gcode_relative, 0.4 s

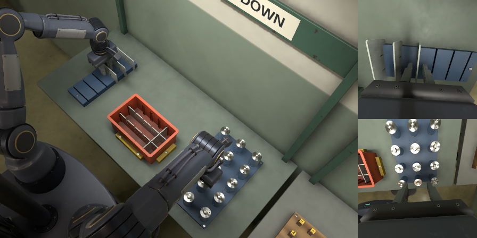R 378 -293 181, 0 0 -100, 0 -100 0, 50. L 502 317 48, 0 0 -100, -100 0 0, 26. Base. Camera 79 -458 1138, 37 32 -87, 69 -72 3

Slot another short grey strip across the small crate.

T2 G91 G1 X0.5 Y-0.1 Z-0.3 A0.0 B-0.2 C0.0 S0.1
